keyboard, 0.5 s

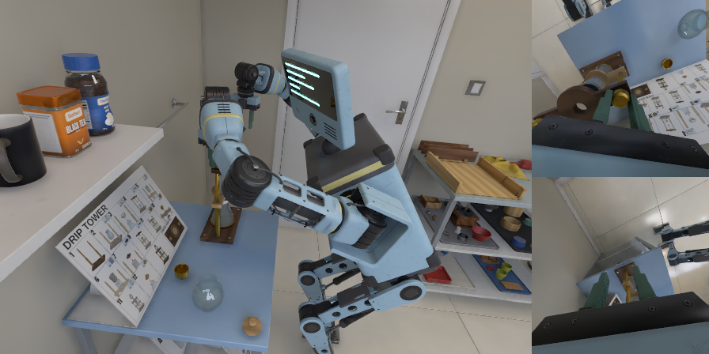R -60 403 1176, 0 100 1, 95 0 -30, 41. L -129 429 861, -1 100 1, -65 0 -76, 29. Base. Camera 754, 4 48 88, 100 -7 0

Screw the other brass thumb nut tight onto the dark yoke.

L> a1 w1 x8
